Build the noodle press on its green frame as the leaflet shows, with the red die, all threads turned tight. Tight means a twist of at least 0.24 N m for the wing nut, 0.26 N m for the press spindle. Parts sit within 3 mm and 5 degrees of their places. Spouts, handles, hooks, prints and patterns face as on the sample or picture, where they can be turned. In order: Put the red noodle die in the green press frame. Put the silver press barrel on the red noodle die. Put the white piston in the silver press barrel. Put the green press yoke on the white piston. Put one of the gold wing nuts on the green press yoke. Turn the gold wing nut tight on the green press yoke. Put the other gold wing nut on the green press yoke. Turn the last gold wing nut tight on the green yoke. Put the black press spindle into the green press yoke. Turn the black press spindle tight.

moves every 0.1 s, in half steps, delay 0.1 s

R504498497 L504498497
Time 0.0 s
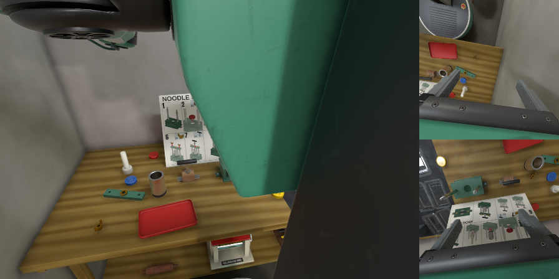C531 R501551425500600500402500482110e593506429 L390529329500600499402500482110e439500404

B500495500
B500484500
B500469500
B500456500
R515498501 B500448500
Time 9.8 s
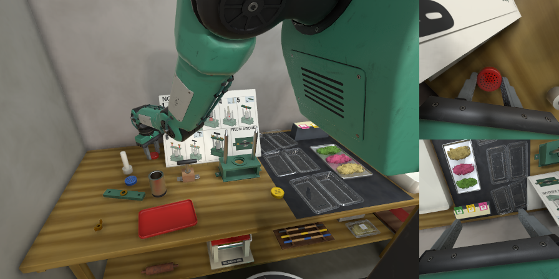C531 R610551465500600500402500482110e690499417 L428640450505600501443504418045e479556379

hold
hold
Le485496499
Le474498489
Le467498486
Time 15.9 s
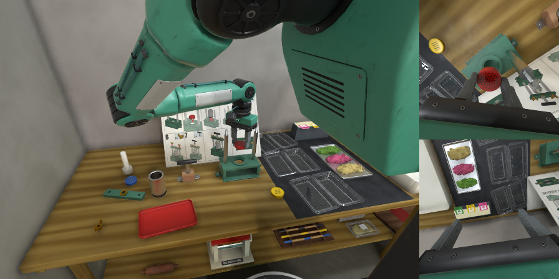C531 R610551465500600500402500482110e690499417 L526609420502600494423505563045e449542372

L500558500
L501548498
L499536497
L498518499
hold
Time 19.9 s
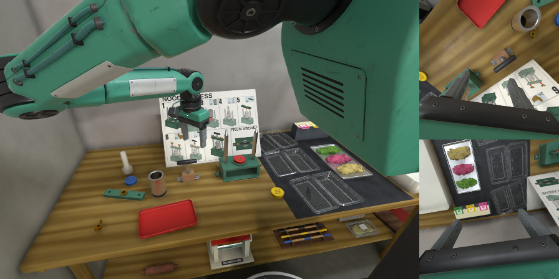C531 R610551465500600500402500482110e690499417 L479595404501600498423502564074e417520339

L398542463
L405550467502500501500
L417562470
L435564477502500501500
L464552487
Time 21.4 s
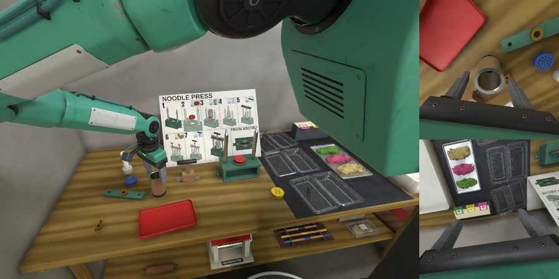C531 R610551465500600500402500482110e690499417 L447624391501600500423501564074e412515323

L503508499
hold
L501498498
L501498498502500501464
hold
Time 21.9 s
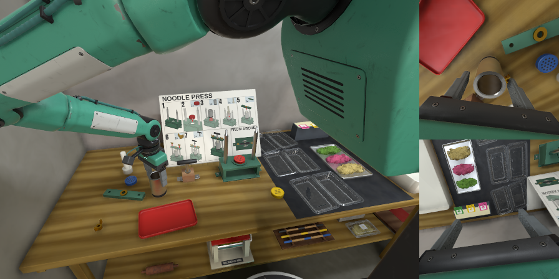C531 R610551465500600500402500482110e690499417 L447626391501600500423500564074e413517324

hold
hold
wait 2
L501480498
L505458498
L522426500500500500500
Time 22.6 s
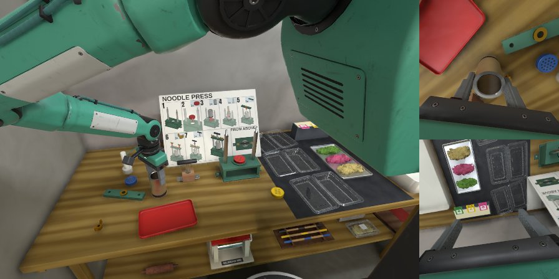C531 R610551465500600500402500482110e690499417 L447625391500600500423500564054e413516324

L543400499
L572404499
L596422500
L614446498
L622462502
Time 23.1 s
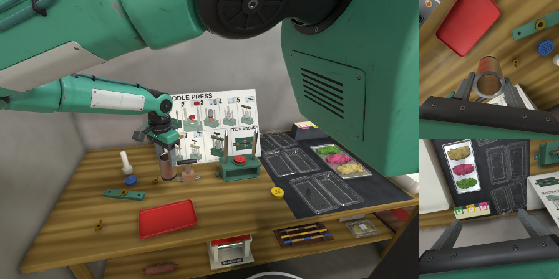C531 R610551465500600500402500482110e690499417 L462603392500600500423500564054e411512324

L626478502e533558570
L626488502
L626492502
L627494504
L625496512
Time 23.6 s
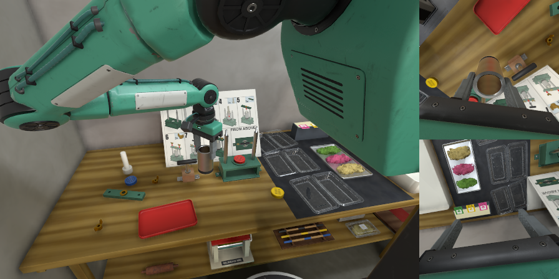C531 R610551465500600500402500482110e690499417 L493599393500600500423500564054e421528341

L623498522
L609500545e588548588
L587504567e582530583
L542508587e558510564
L502512597e533494545
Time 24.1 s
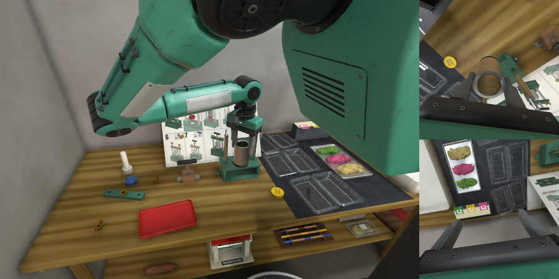C531 R610551465500600500402500482110e690499417 L527600404500600500423500564054e444544364

L486514573e517492528
L488514543501500498500
L492508516
hold
hold
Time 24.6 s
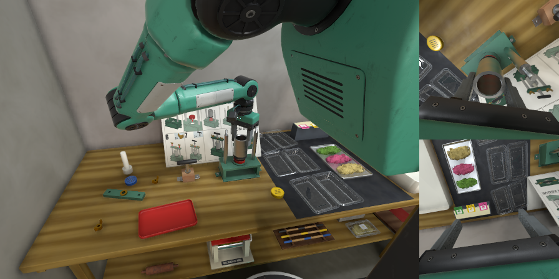C531 R610551465500600500402500482110e690499417 L527605421500600500423500564054e449544371

hold
hold
hold
L496496498
hold
L497496496
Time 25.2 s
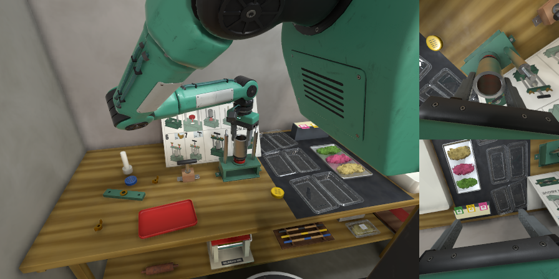C531 R610551465500600500402500482110e690499417 L526605421500600500423500564054e449544371

hold
L499496497
hold
L501500498
L499506497
L500508496
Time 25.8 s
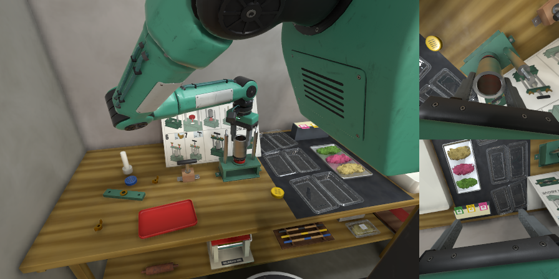C531 R610551465500600500402500482110e690499417 L526605421500600500423500564054e449544371

L500508496
L501506498
L501504498
L499504497
L499504497
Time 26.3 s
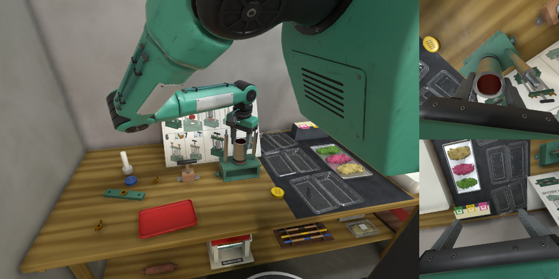C531 R610551465500600500402500482110e690499417 L526609420500600500423500564054e449545370

L498502499
hold
hold
L499498497499500502500
hold
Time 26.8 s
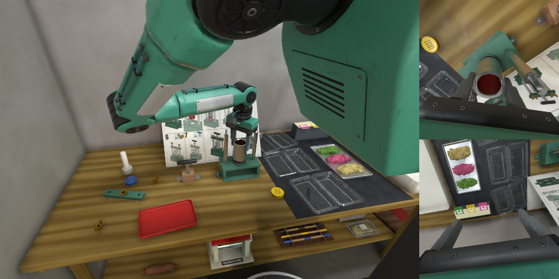C531 R610551465500600500402500482110e690499417 L526610420500600500423500564054e449545370

hold
L499496497500500500500
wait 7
L499498497500500500512
hold
hold
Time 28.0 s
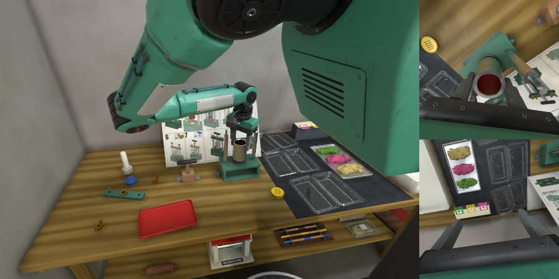C531 R610551465500600500402500482110e690499417 L526610420500600500423500564066e450545370

hold
L499496497
L499482497
L488466497
L453458488
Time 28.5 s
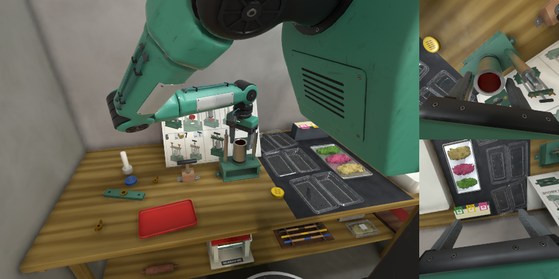C531 R610551465500600500402500482110e690499417 L526608420500600500423500564066e449545370

L413462477
L390476470
L379488470500500500476
L378496471
L379498474
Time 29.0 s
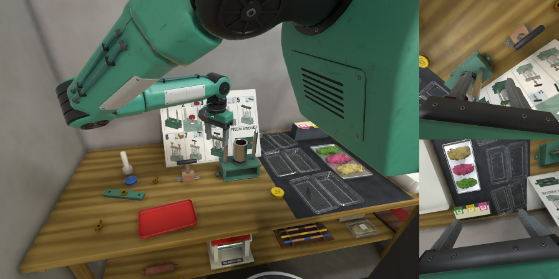C531 R610551465500600500402500482110e690499417 L500600414500600500423500564056e432535357

L378502480e443444434
L377504487
L377504496
L377506502
L378508509
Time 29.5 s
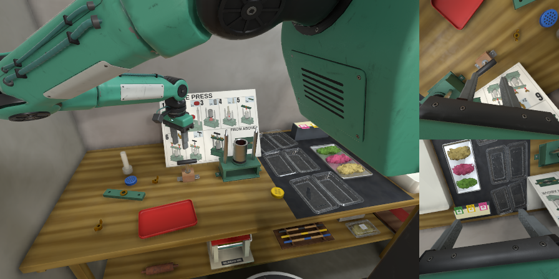C531 R610551465500600500402500482110e690499417 L469601410500600500423500564042e417521338

L379508514
L379508521
L382510527
L383514529
L388516528
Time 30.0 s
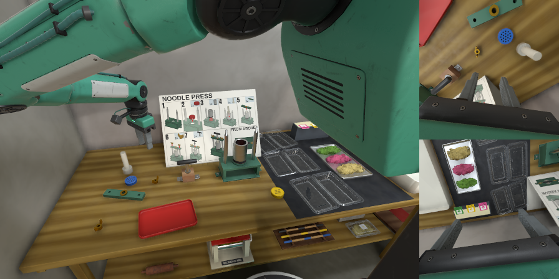C531 R610551465500600500402500482110e690499417 L431604416501600500423501564042e413515332

L394522526e508508529
L406526523
L437528516
L470524507
L492514503
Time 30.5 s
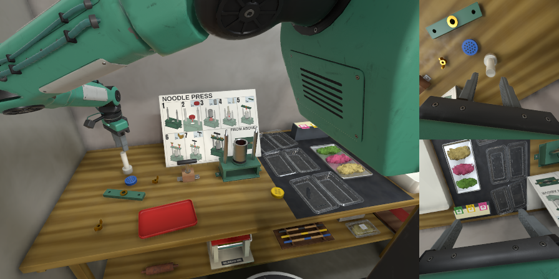C531 R610551465500600500402500482110e690499417 L407611422501600500423501564042e415517338

L501502498
hold
hold
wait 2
L504496500
L506496501
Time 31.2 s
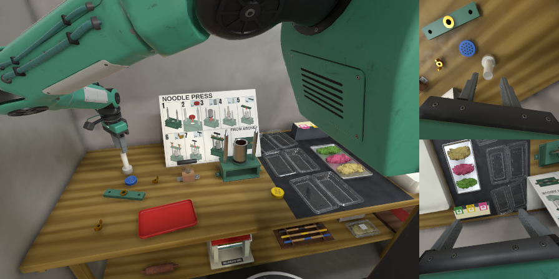C531 R610551465500600500402500482110e690499417 L406613422500600500423500564042e416518339

hold
hold
hold
L499512493
L498526490
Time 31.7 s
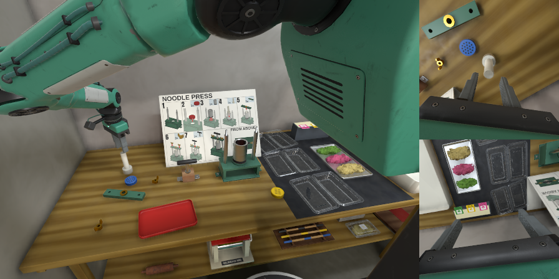C531 R610551465500600500402500482110e690499417 L407613423500600500423500564042e416518339

L499532493
L500528496
L502518496
L503508499
hold
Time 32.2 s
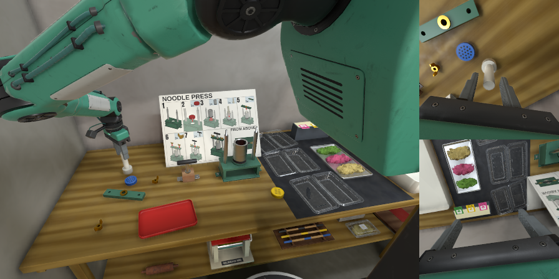C531 R610551465500600500402500482110e690499417 L406620421500600500423500564042e418522340

hold
L501496498500500500460
L501496498500500500460
L501496498502500501473
hold
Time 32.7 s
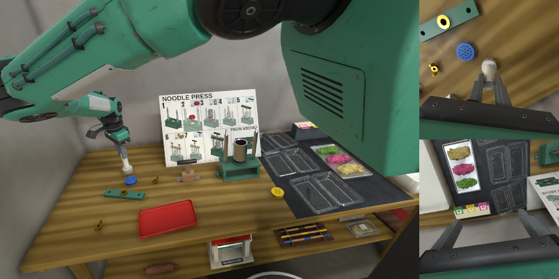C531 R610551465500600500402500482110e690499417 L406621421500600500423500564020e418522340

hold
L503498499
hold
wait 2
L504480497
L511460496
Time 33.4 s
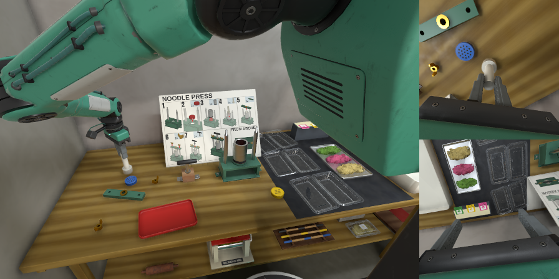C531 R610551465500600500402500482110e690499417 L406620421500600500423500564020e418522340

L531436491
L557422483
L582424478
L600436473498500499500
L609450473e493482492
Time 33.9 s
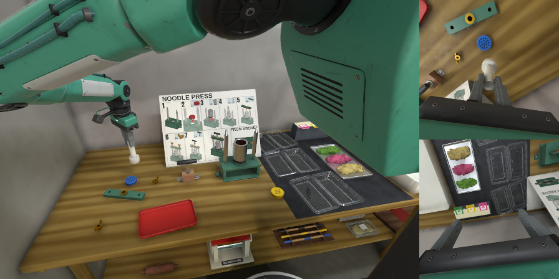C531 R610551465500600500402500482110e690499417 L421603418500600501423499564020e413514333

L613460473e496486500
L616466472e501500507
L620470470
L620474470
L620478470
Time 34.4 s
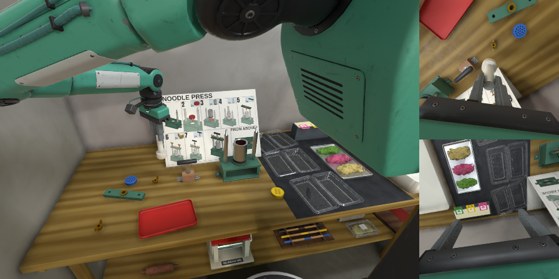C531 R610551465500600500402500482110e690499417 L453593411500600500423499564020e412512331

L619480471
L619478471
L617476471
L619478471
L620478474e541542567
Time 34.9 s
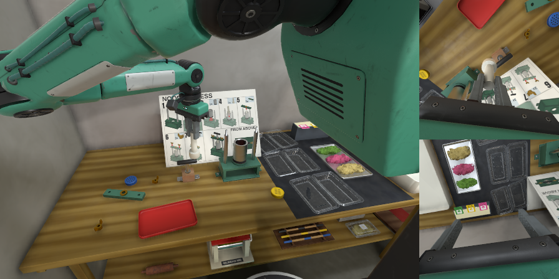C531 R610551465500600500402500482110e690499417 L485587404499600500423499564020e417520340

L619478476
L618476482
L618476491498502499500
L613476511
L599480535
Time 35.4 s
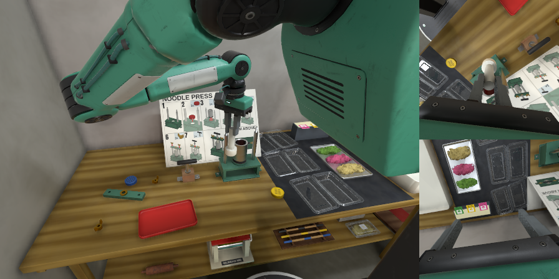C531 R610551465500600500402500482110e690499417 L518581400499600500423500564020e432533361

L553488568
L508494588
L488500574
L489504546
L493502519
